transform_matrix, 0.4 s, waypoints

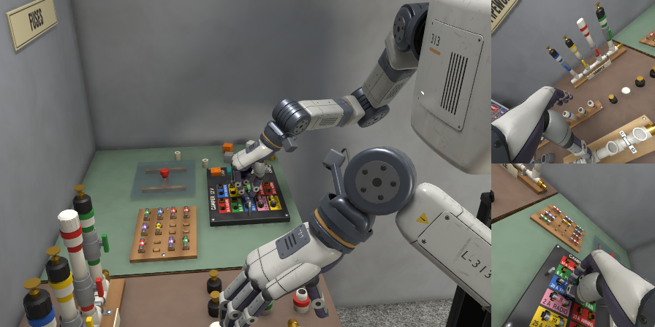R 441 -255 51, 0 0 -100, 100 -4 0, 0, tips 15 37 124, 16 55 125, 6 43 74, -10 40 66, -21 39 59. L 471 298 203, 0 1 -100, -100 0 0, 96, tips 15 12 123, 21 -106 124, 4 -106 125, -13 -107 122, -28 -104 102. Base. Camera 557 707 629, -10 -88 -46, -99 11 0
right matrix: 0.038 0.999 0.003 0.441 0.999 -0.038 -0.004 -0.255 -0.003 0.003 -1.000 0.051; gripper: 0.000; thumb: 0.015 0.037 0.124; index: 0.016 0.055 0.125; middle: 0.006 0.043 0.074; ring: -0.010 0.040 0.066; little: -0.021 0.039 0.059
left matrix: 0.000 -1.000 0.000 0.471 -1.000 0.000 0.008 0.298 -0.008 0.000 -1.000 0.203; gripper: 0.096; thumb: 0.015 0.012 0.123; index: 0.021 -0.106 0.124; middle: 0.004 -0.106 0.125; ring: -0.013 -0.107 0.122; little: -0.028 -0.104 0.102
base: 0.000 0.000 0.000

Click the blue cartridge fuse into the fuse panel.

right matrix: 0.038 0.999 0.003 0.441 0.999 -0.038 -0.004 -0.255 -0.004 0.003 -1.000 0.046; thumb: 0.015 0.042 0.124; index: 0.017 0.051 0.125; middle: 0.006 0.044 0.075; little: -0.021 0.040 0.059
